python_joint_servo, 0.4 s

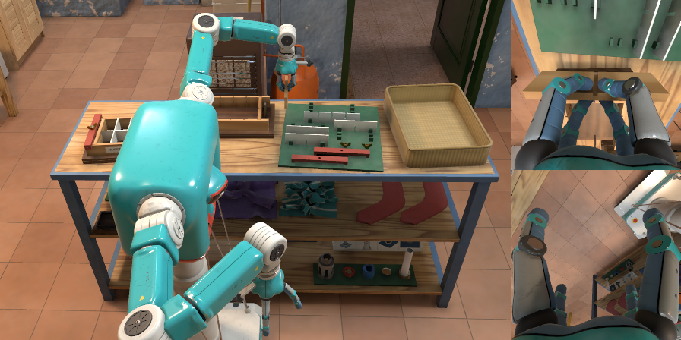R joints 22 97 1 130 108 -100 -43, 298 -402 212, 0 0 -100, 0 100 0, 126, tips 0 -73 123, 72 0 123, 0 72 123, -72 0 123. L joints 65 113 -73 97 -71 81 -46, 336 608 174, -1 0 -100, 71 -71 -1, 13, tips 0 13 122, 14 0 122, 0 -13 123, -14 0 122. Torso joints 418. Base. Camera 346 -1109 1240, -6 75 -65, 100 5 -4
right.servo_j([0.376, 1.685, 0.017, 2.263, 1.891, -1.753, -0.755])
right.gripper.move(0.126)
right.move_thumb(0.000, -0.073, 0.123)
right.move_index(0.072, 0.000, 0.123)
right.move_middle(0.000, 0.072, 0.123)
right.move_ring(-0.072, 0.000, 0.123)
left.servo_j([1.139, 1.964, -1.272, 1.685, -1.244, 1.410, -0.802])
left.gripper.move(0.013)
left.move_thumb(0.000, 0.013, 0.122)
left.move_index(0.014, 0.000, 0.122)
left.move_middle(0.000, -0.013, 0.123)
left.move_ring(-0.014, 0.000, 0.122)
torso.move(0.418)
base.move(0.000, 0.000, 0.000)

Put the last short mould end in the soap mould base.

right.servo_j([0.372, 1.686, 0.021, 2.263, 1.891, -1.752, -0.755])
left.servo_j([1.139, 1.965, -1.271, 1.686, -1.244, 1.409, -0.802])
left.gripper.move(0.000)
left.move_thumb(0.000, -0.011, 0.106)
left.move_index(-0.018, 0.000, 0.097)
left.move_middle(0.000, 0.021, 0.095)
left.move_ring(0.020, 0.000, 0.095)
base.move(-0.105, 0.000, 0.000)
